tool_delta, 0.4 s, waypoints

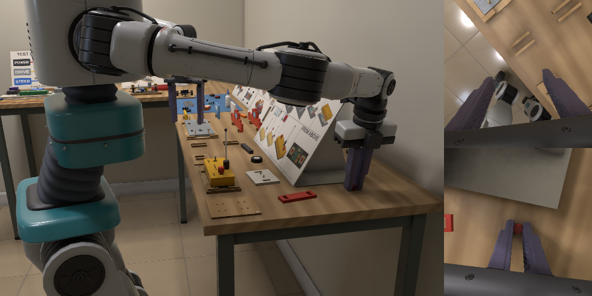R 313 385 910, -5 98 20, 97 0 22, 15. L -116 298 1257, 0 100 0, 94 0 -35, 80. Base. Camera 401, -1 30 95, 100 2 0

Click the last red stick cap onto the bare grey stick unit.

R498494454500500498494 L500501500500500500500
